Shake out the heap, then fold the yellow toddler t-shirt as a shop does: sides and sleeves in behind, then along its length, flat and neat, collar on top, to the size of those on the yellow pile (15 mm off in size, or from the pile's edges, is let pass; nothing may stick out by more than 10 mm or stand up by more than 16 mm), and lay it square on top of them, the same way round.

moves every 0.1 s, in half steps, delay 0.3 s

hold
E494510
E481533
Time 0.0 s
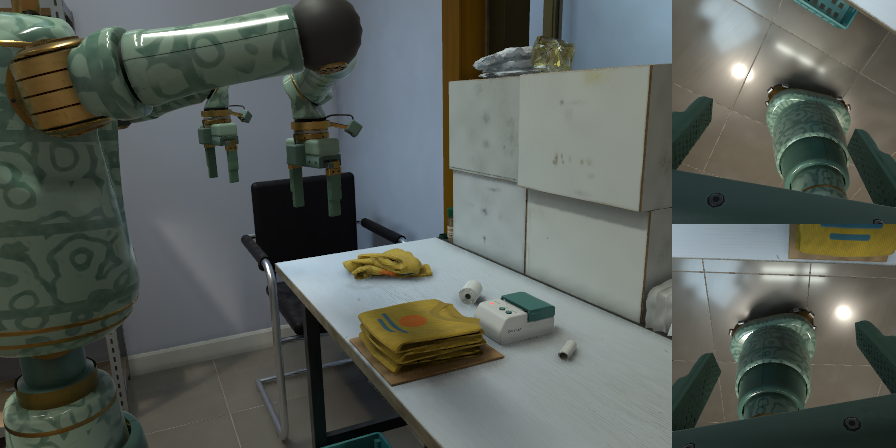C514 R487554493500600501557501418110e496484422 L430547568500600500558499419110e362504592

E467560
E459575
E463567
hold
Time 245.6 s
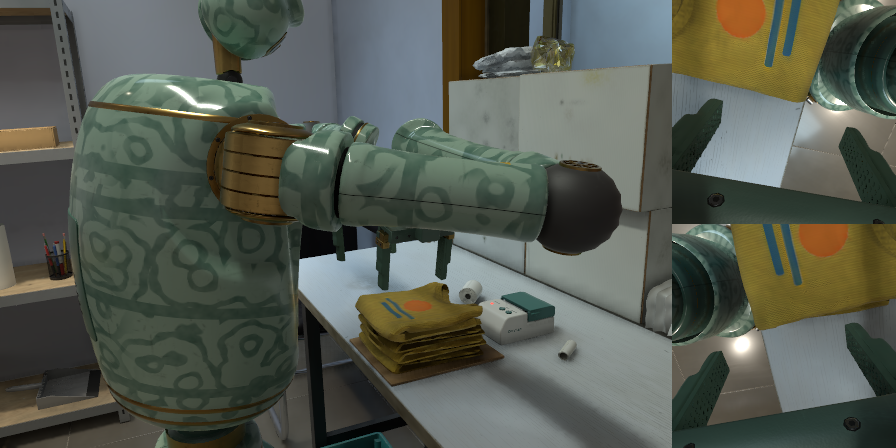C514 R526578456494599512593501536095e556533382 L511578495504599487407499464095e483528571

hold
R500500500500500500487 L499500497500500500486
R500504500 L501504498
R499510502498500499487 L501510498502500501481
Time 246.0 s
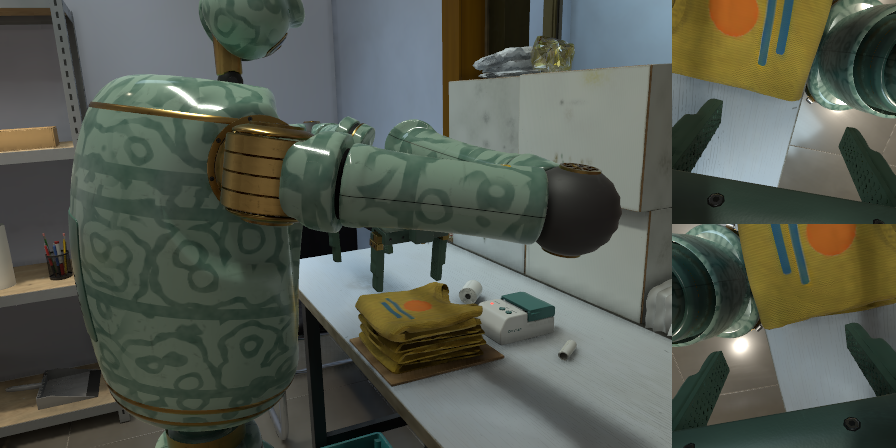C514 R524578455495599513593500536095e556534382 L509578495505599487407500464095e484528571

R499518504496500499500 L501518496504500501500
R498526506496500499487 L503526493506498502487
R499532508494500498500 L504532491506500502500
R499534508494500498486 L505536491506500500487e513528483
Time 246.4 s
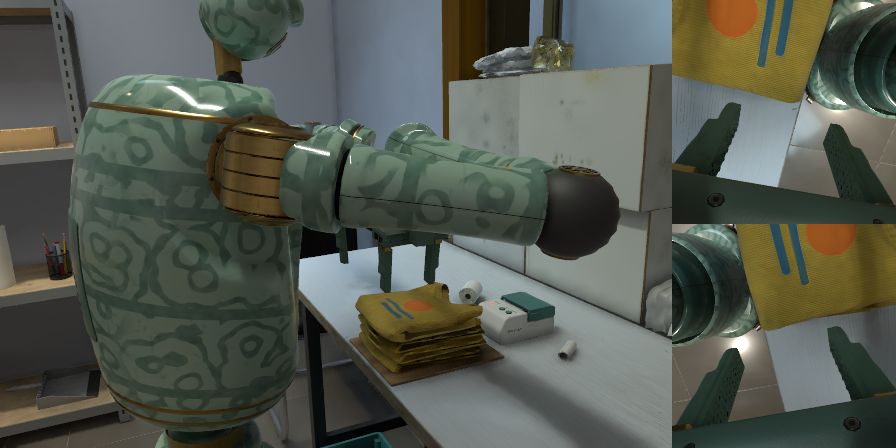C514 R524580456495599512593500536069e556534383 L509579494504599488407500464069e484529570

R498536510494500498500 L505536491506500500500
R496536509494500498487 L504536491506500502487
R499532508494500498500 L504534491506500502500
R500526506496500499487 L503528493504500501486
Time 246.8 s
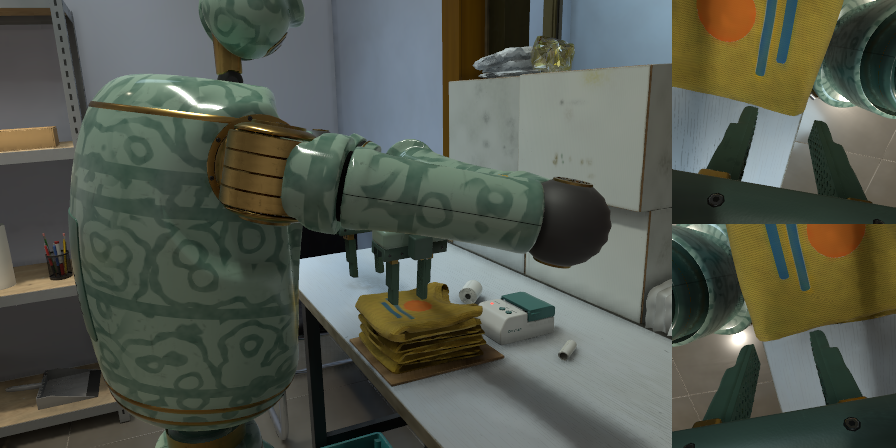C514 R524587457496600508593501536042e556538387 L510587493503600492407500464043e487533567

R499520504 L502520494504500501500
R497514501499500497500 L501512496
L501506498
hold
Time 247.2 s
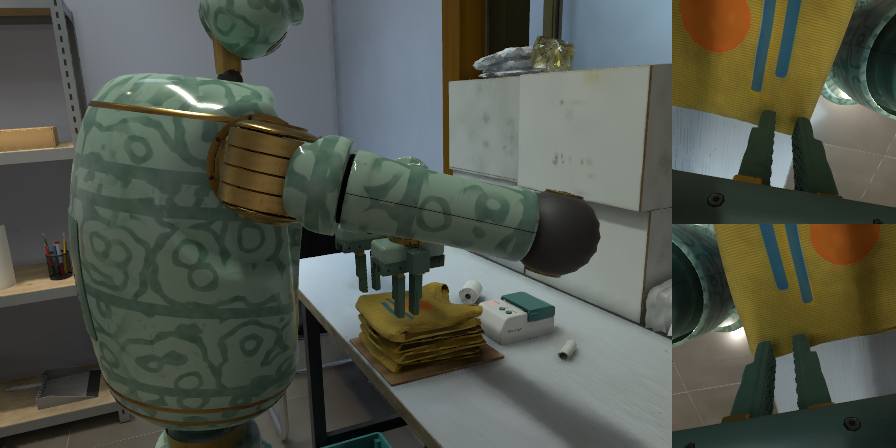C514 R524594459498600504593501536016e555541390 L511594491501600496407500464016e490537563

hold
hold
R500500500
R499502502 L498502499
R499504502 L498504499
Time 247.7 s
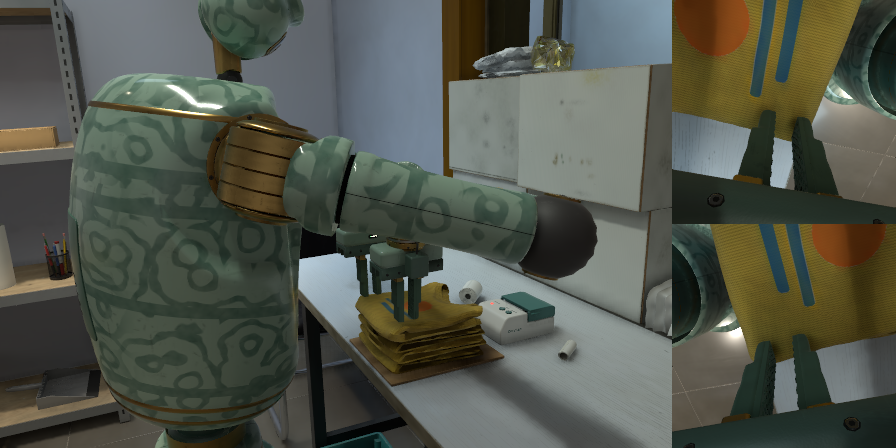C514 R524595459499600503593500536016e555543391 L511595491501600497407500464016e491538562

R500506500 L500506500
R498506499 L500506500
R498506499 L498506499
R498506499 L498506499
R500506500 L500506500
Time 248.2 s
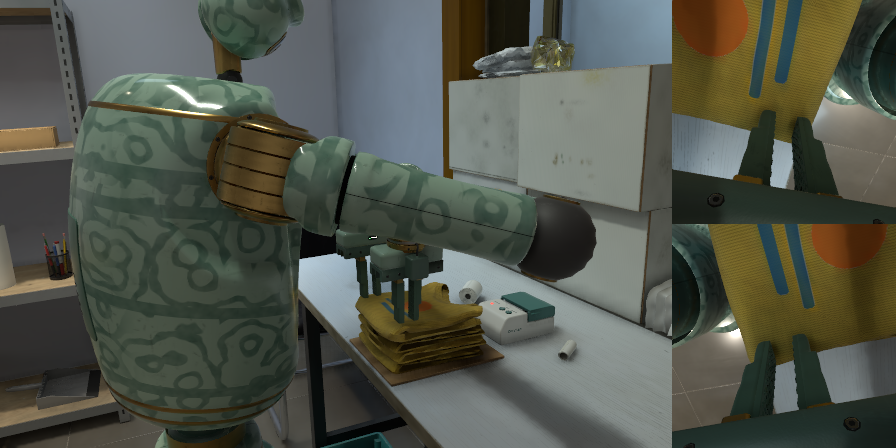C514 R524596459499600503593500536016e555543391 L511596491501600497407500464016e491539562

R500504500 L500504500
R500504500 L500504500
R498506499 L498506499
R498506499 L498506499
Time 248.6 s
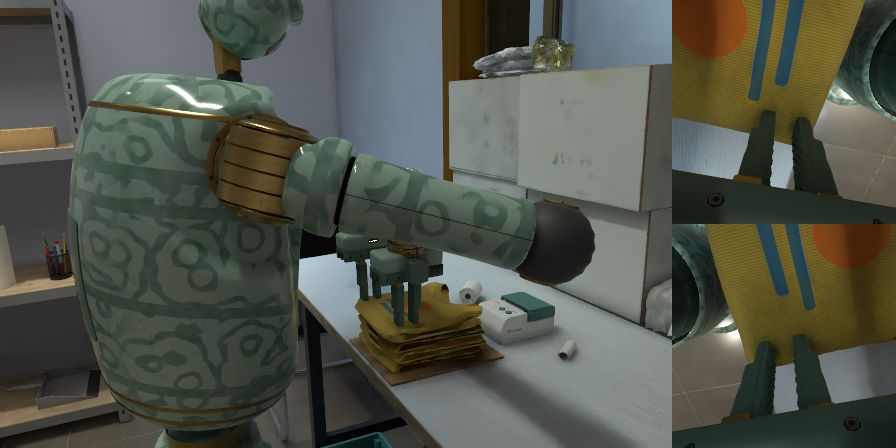C514 R524598459499600503593500536016e554544391 L511598491501600497407500464016e490540562

R500506500 L499506497
R499506502 L501506498
R497506501 L500506500
R498504499 L500506500
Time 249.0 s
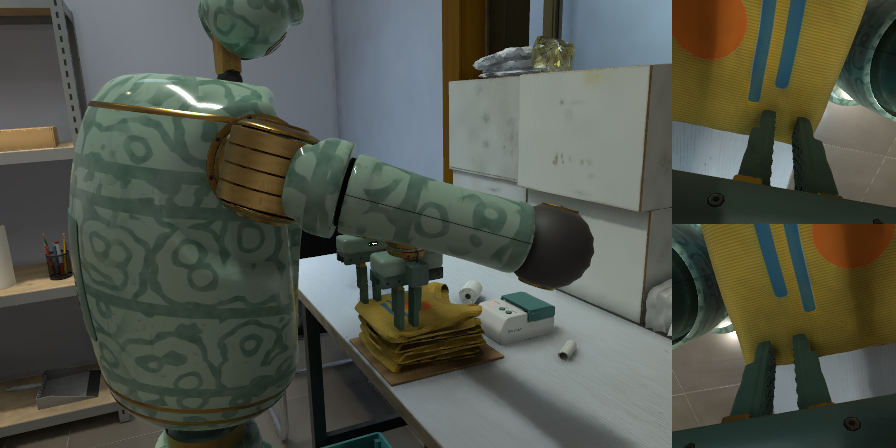C514 R524599459499600503593500536016e554545391 L511599491501600497407500464016e490541562

R500506500 L498506499
R500506500 L498504499
R500506500 L500504500
R498506499 L500504500
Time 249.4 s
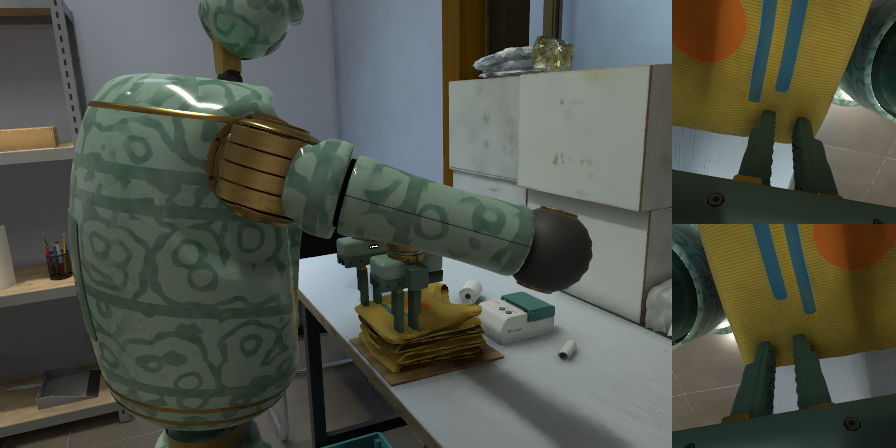C514 R524600459499600503593500536016e554546391 L512600491501600497407500464016e490542562

R498506499
R500506500 L500502500
L500504500
R500504500
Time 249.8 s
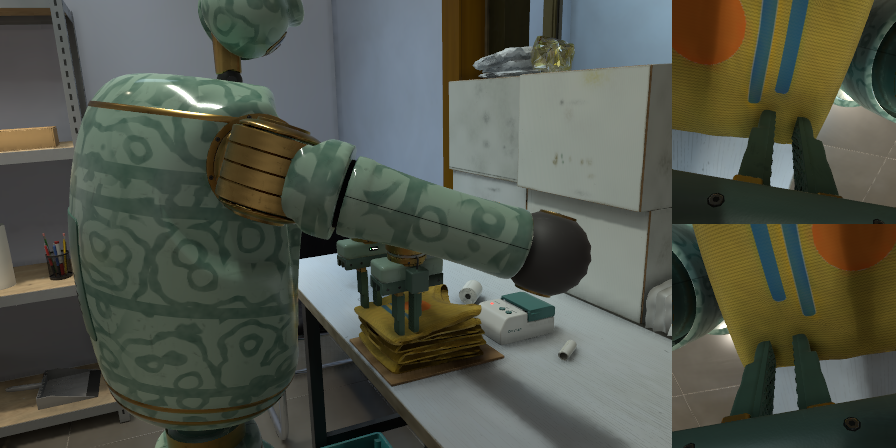C514 R524602459499600503593500536016e553547391 L512601490501600497407500464016e490542562

L498504499
hold
hold
hold
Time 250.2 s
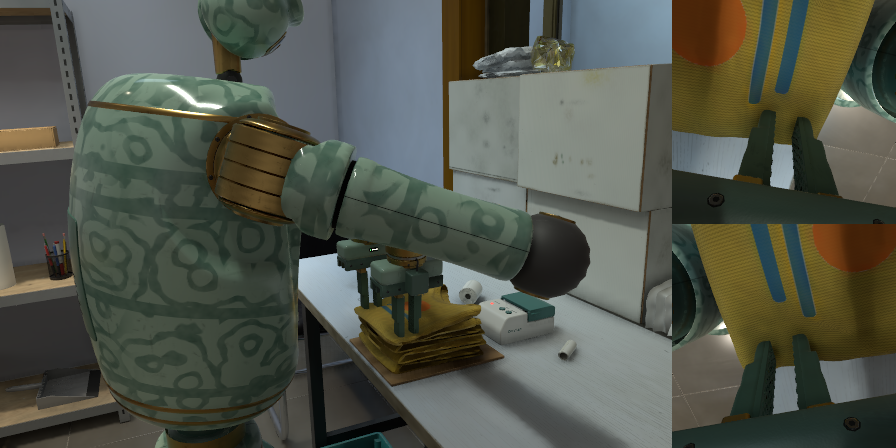C514 R524602459499600503593500536016e553548391 L512601490501600497407500464016e490543562

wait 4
R500498500 L500498500
R500494500 L500494500
R500486500 L500486500
R498478499 L499480502
R498472499 L499474502
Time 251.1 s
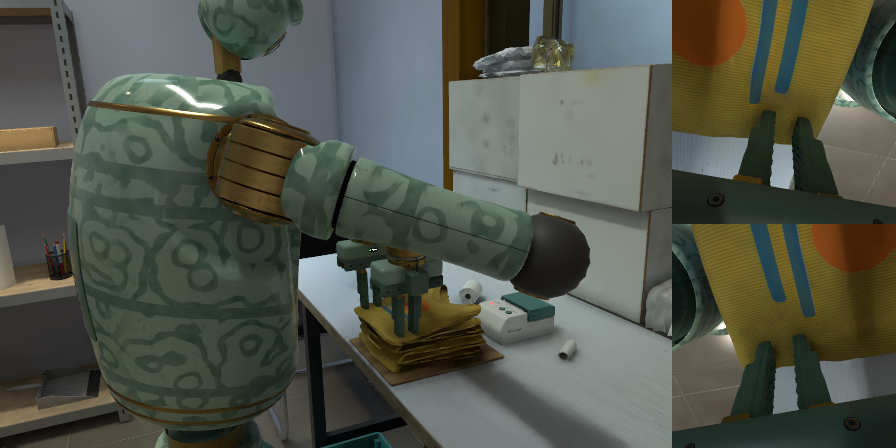C514 R524602459499600503593500536016e553548391 L511601490501600497407500464016e490543562

R500470500 L500470500
R500468500 L500468500
R500468500500500500518 L499470502500498500518
R499466497 L499468504498498499500
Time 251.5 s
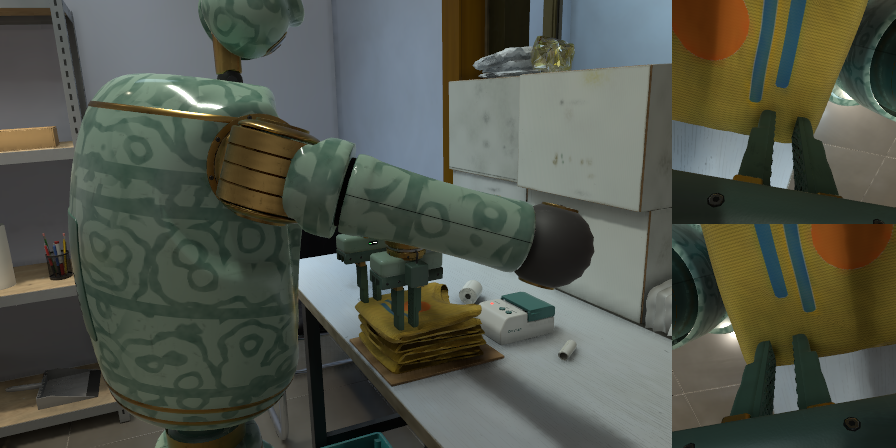C514 R524598459499600504593500536016e554544391 L511597491501600497407500464016e490539562

R500464496502498501534 L498464506496500499532
R504460491504498501500 L496460509496502499500
R505456487504500501518 L495456513496500499517
R505456487504502501500 L492456514496500499500
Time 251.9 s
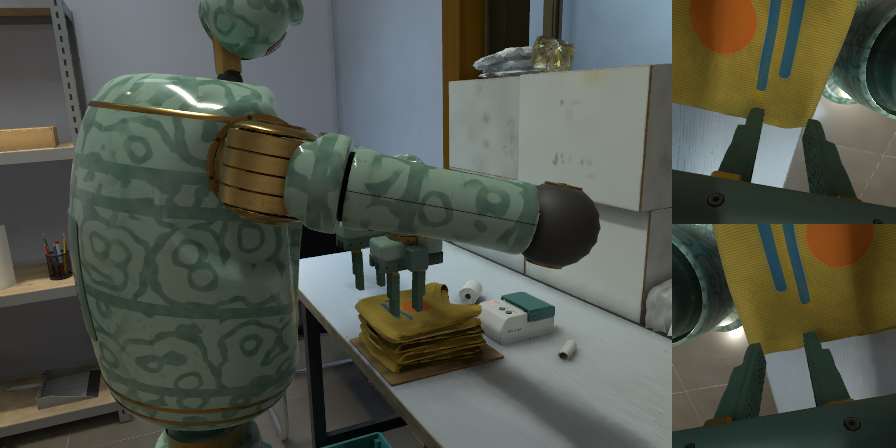C514 R524591459499600504593500536034e556539392 L512591491501600496407500463034e491534563

R503456486504500501518e503478475 L494456515496500499518
R506460485504500501500 L494460515496500499500
R506466485503500503517 L495466513496500499518
R504474491 L496474511
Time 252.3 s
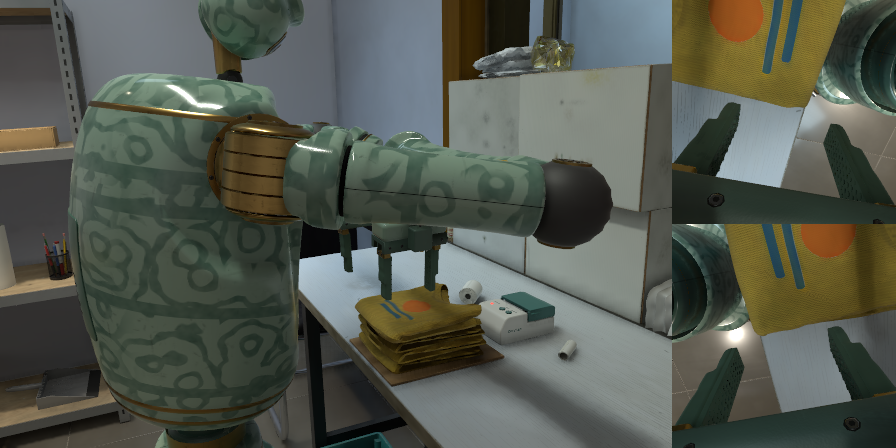C514 R525583457498600506593500536069e557532388 L511583493503600494407500464069e488528567

R502482494502500501500 L495484507
L497492503
hold
R498500499
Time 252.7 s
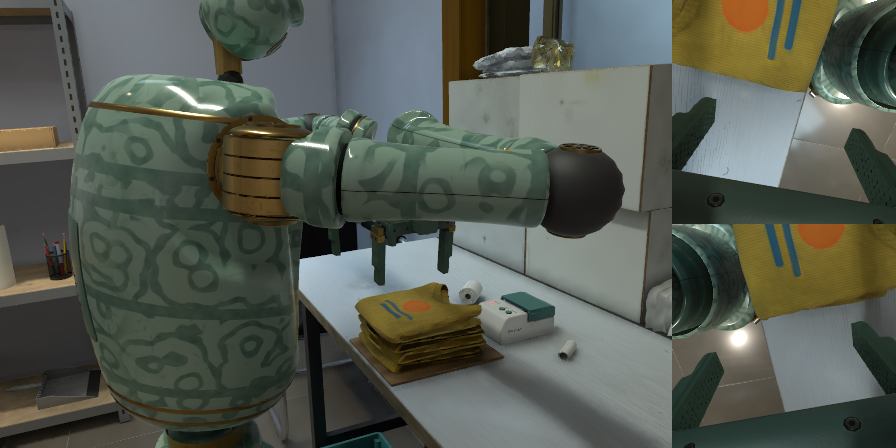C514 R526575454496599509593500536104e557528383 L510574496504599491407500464105e484523571

hold
R500500500500500500486
R507502505
R513506509498500499482
R525514518
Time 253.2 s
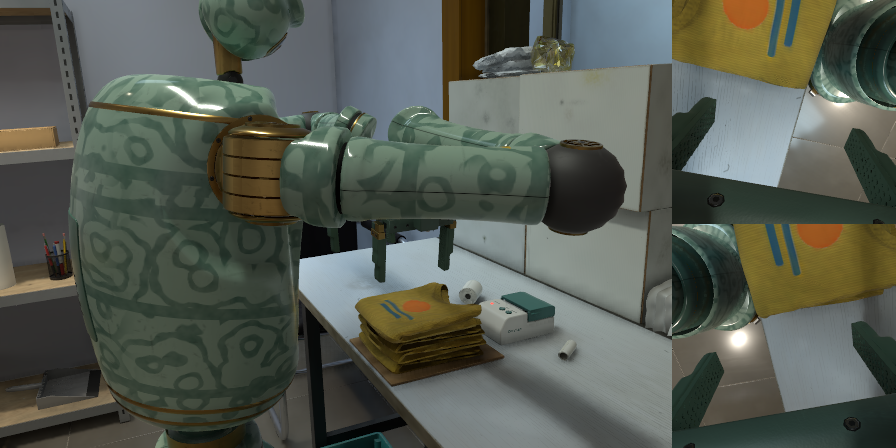C514 R526574454496599510593500536104e557528382 L509573497504599491407500464105e484522571

R536520524498500499485
R544524530498500499500
R548526536497500497485
R552530537497500497500
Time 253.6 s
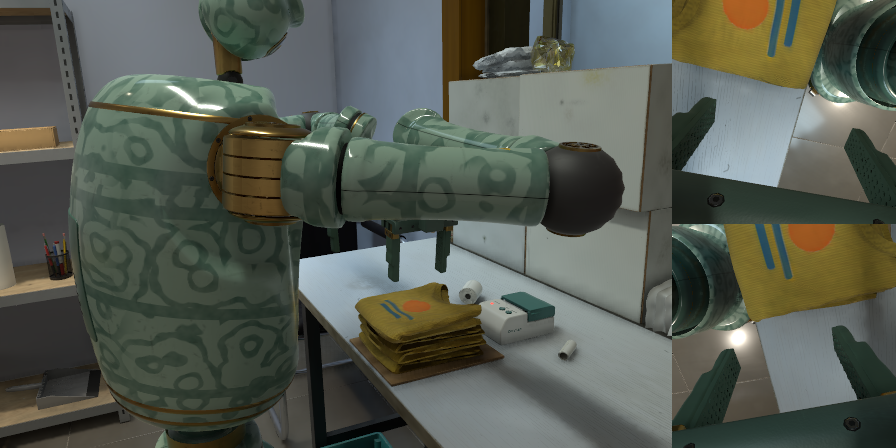C514 R529576456496600509593500536075e557529384 L509573497504599491407500464105e484522571

R552532537497500497485e497530531
R549532534497500497500 Le500510500
R544530530497500497486
R534530524497500497500
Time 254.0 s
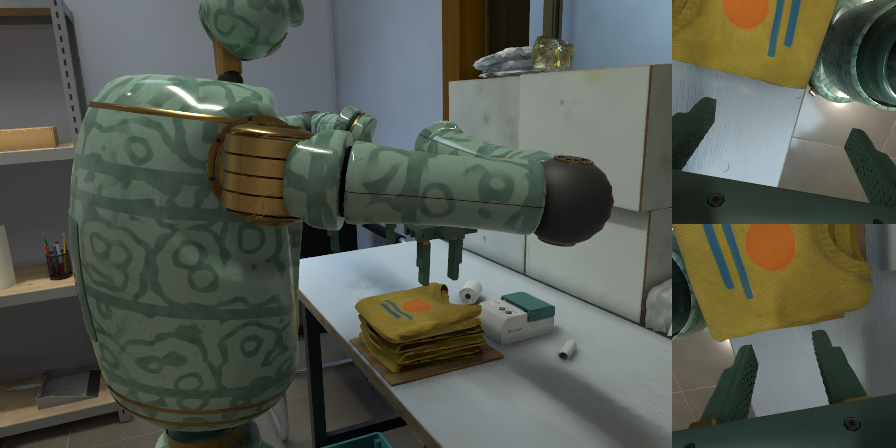C514 R539582463497600506593501536045e557533389 L509573497504599491407500464105e484522571

R523526518 L500498500
R512526509
R507524505
R503524503
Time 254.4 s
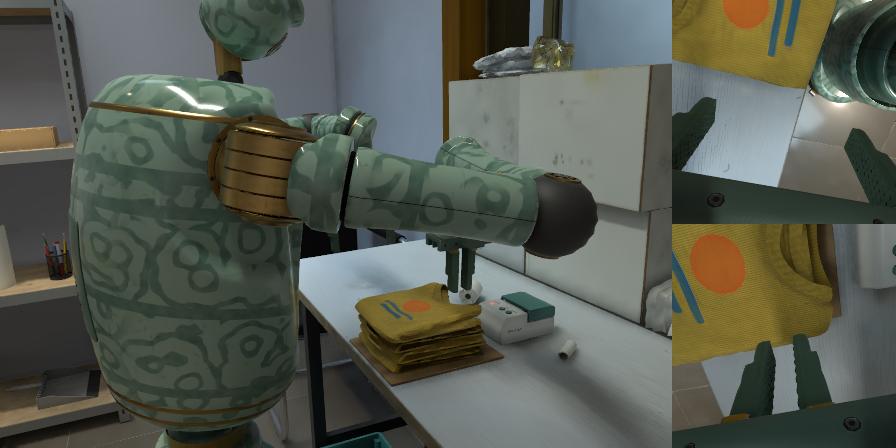C514 R549589470498600503593501536016e556538396 L509573497504599491407500464105e484523571

R501526503
R501524503
R501520503
R502516501
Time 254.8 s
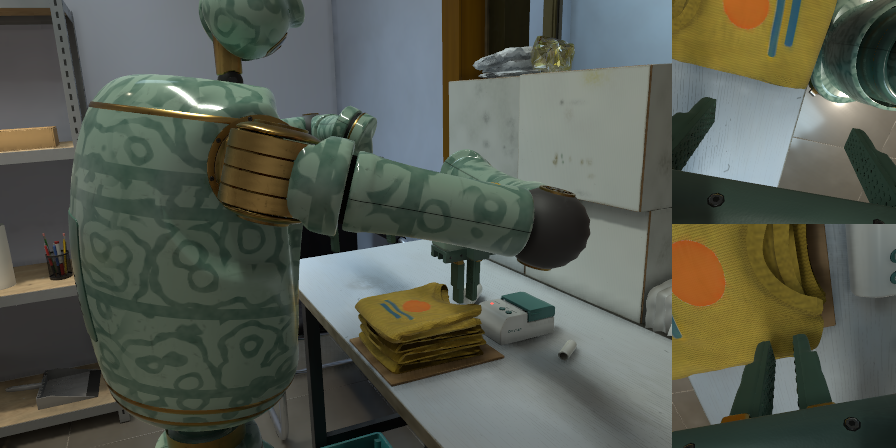C514 R551594471498600503593500536016e555542397 L509573497504599491407500464105e484523571

R500512500
hold
R499502497
R500502496
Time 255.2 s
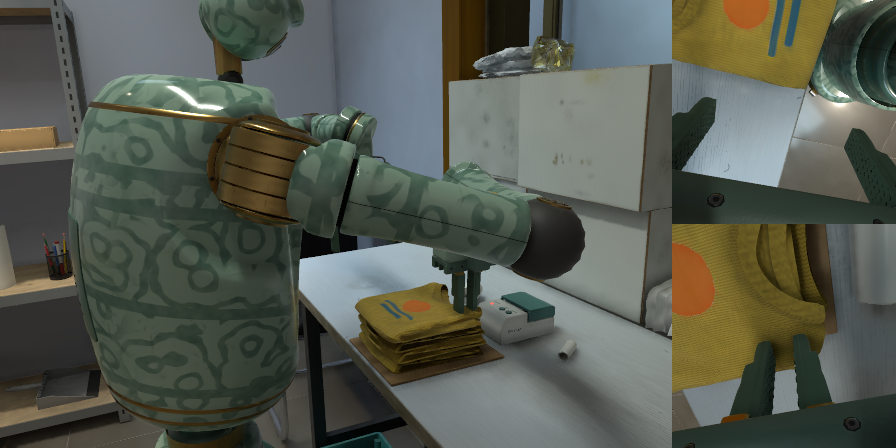C514 R551599472499600503593500536016e554545397 L509573497504599491407500464105e484523571

R502502494
R503500493
R501500492
R500500494
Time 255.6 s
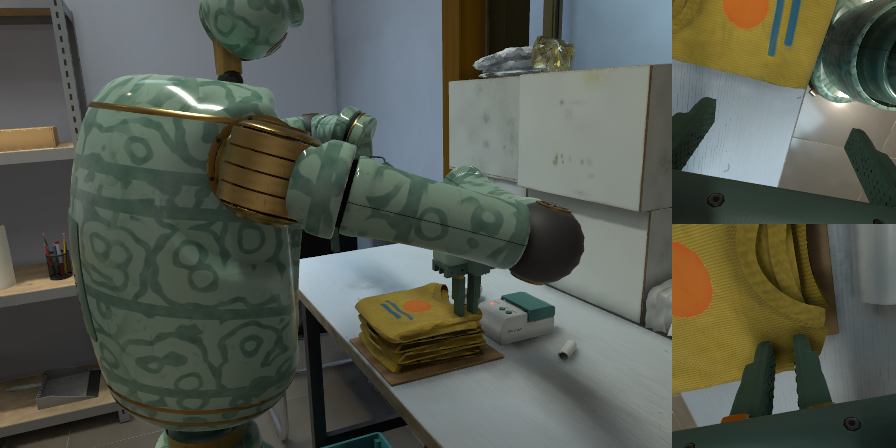C514 R551600471499600503593500536016e554546397 L509573497504599491407500464105e484523571

R502500494
R501500496
R500500496
hold
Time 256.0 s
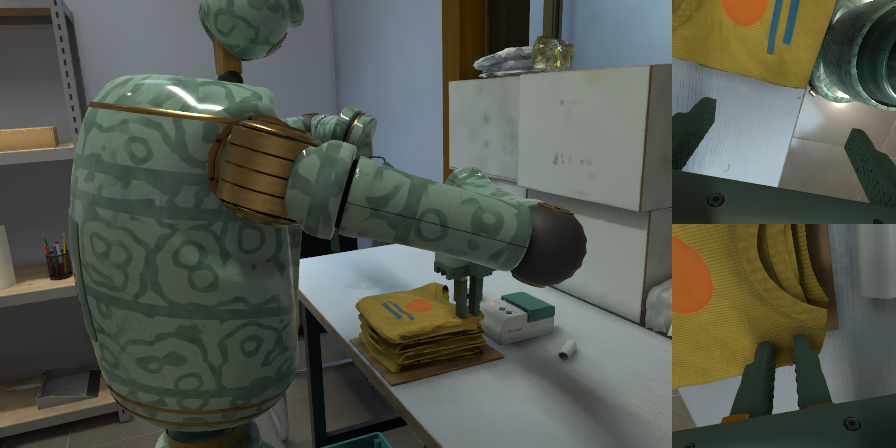C514 R552600470499600503593500536016e554546395 L509573497504599491407500464105e484523571

hold
hold
hold
hold
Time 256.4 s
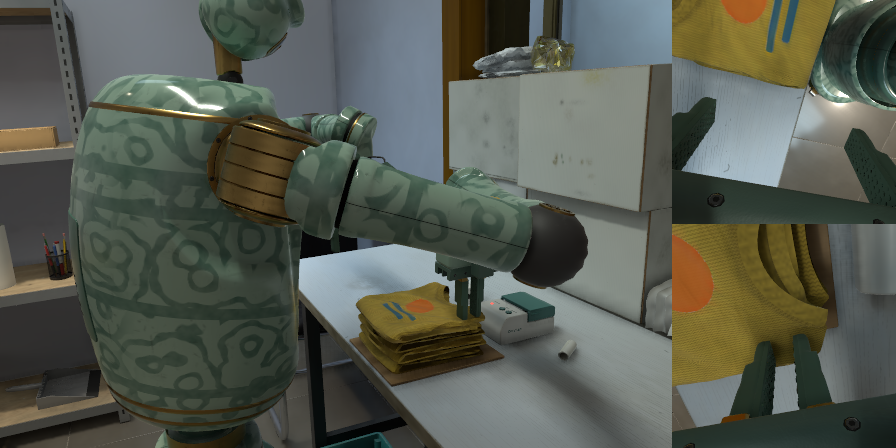C514 R552601469499600503593500536016e554546394 L509573497504599491407500464105e484523571

hold
R500496500
R500492500
R500486500
R500482500
R500478500
R500476500
R500474500
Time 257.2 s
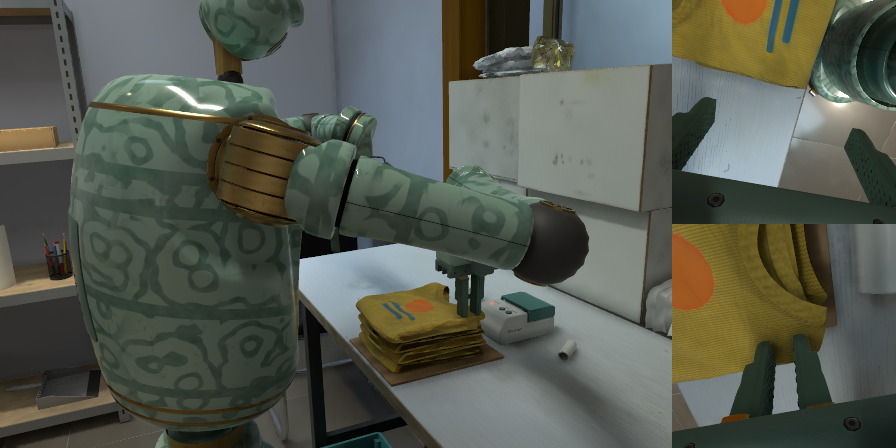C514 R552599469499600503593500536016e555545395 L509573497504599491407500464105e484523571

R498474499500502500516
R499472497501502503500
R498470495502500505525
R495466492502500507500
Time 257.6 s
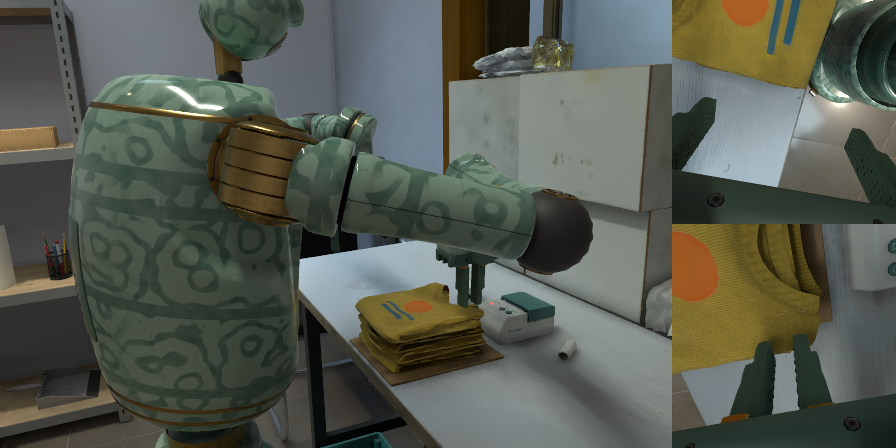C514 R552594469499600503593500536016e556542395 L509573497504599491407500464105e484523571

R491462490503500510517
R492460488503500510500
R492460486503500510517
R492464486502500507500e501488485
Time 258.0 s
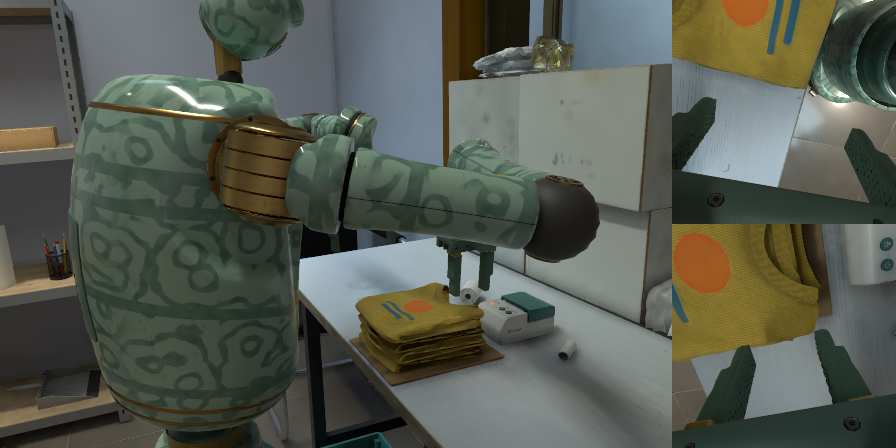C514 R552588468496600505593502536049e556538393 L509573497504599491407500464105e484523571

R494470487502500507517e501490487
R495478490
R498484495501500503500
R497492497
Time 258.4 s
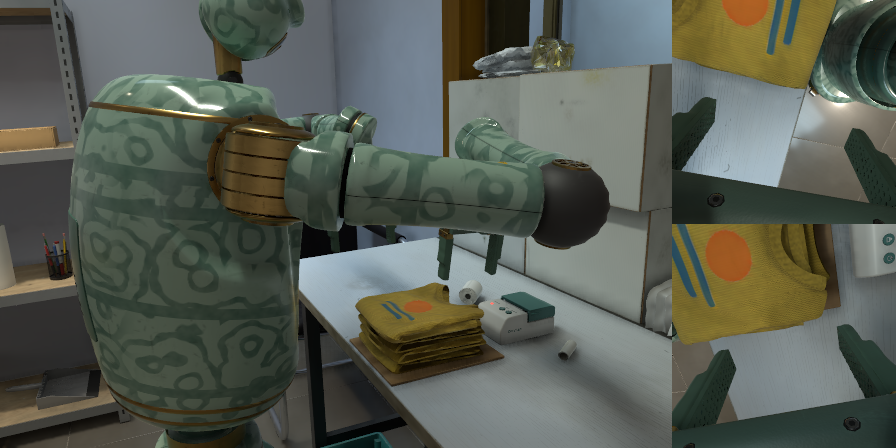C514 R551580466490599507593507536083e557533390 L509573497504599491407500464105e484523571

hold
hold
hold
R498496495 L497496503
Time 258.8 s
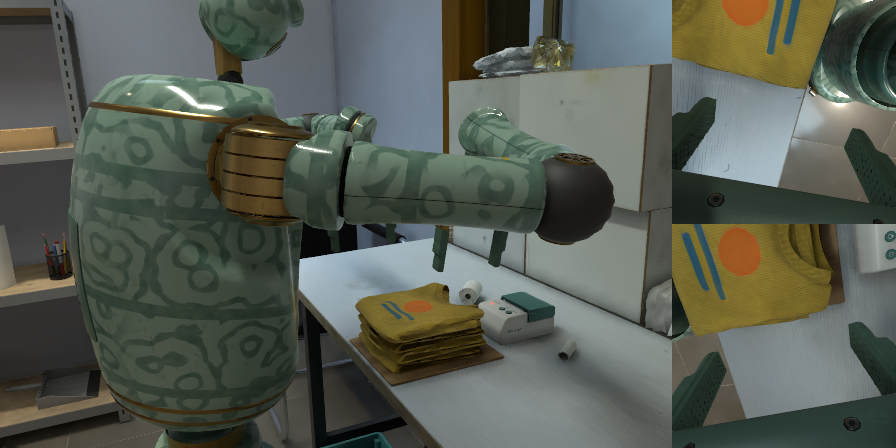C514 R550576464487599508593510536100e557532388 L509573497504599491407500464105e484523571

R494494489501500498500 L495492507
R487488478500500496500 L492488514501500498500
R482482469500500496500 L490486520
R477478459500500494500 L488482525503500499500
R475476454501500492503 L485478528503500497500
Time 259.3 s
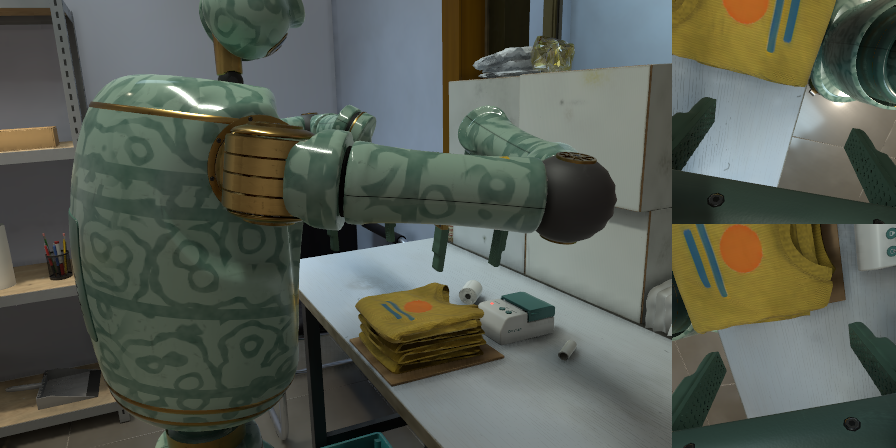C514 R550576463487599507593510536100e557531387 L509573497504599491407500464105e483523571

R473472449501500492500 L483474532503500497500
R470470445501500492500 L483474534503500497500
R470470445499500491500 L484474535503500497500
R470470444499500491500 L483474534503500497500
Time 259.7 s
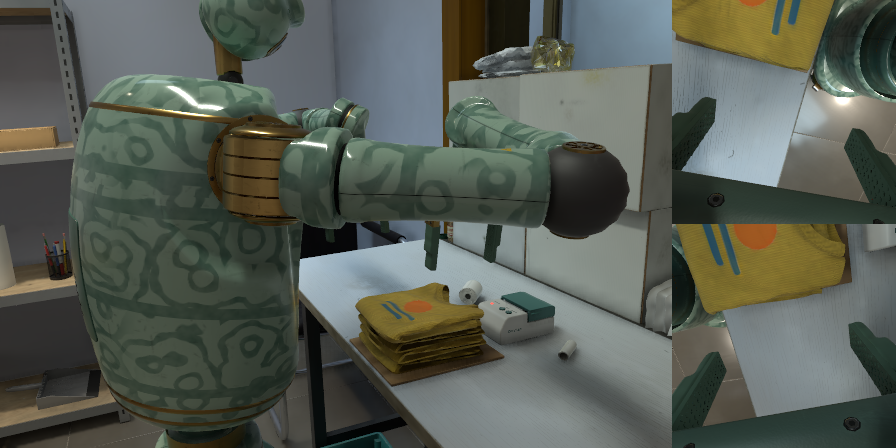C514 R546572456491599508593505536100e556527379 L507569502505600492407502464105e477520575

R473472447501500492500 L483474534503500497500
R474474451500498494500 L486476531503500497500
R477478459498498493500 L488480525503500497500
R481480465 L490484522
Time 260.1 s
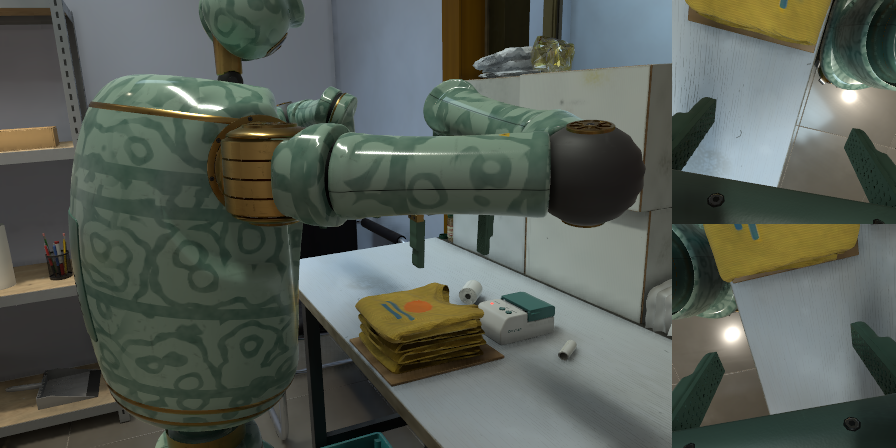C514 R539565443499600509593497536103e553521368 L503563510508599494407505464105e468516580

R487486473499500497500 L491488518503500499500
R491490484501500498500 L494492510
R495496492
L499498502
